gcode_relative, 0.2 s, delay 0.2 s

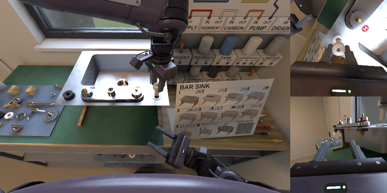R 287 -38 184, 46 86 20, 88 -47 0, 57. L 445 -48 292, 0 0 -100, 86 50 -1, 31. Base. Head 0 53. Camera 128 -2 646, 60 0 -80, 0 -100 0

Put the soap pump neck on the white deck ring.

T2 G91 G1 X1.4 Y-1.2 Z-8.2 A0.6 B0.0 C0.0 S0.4
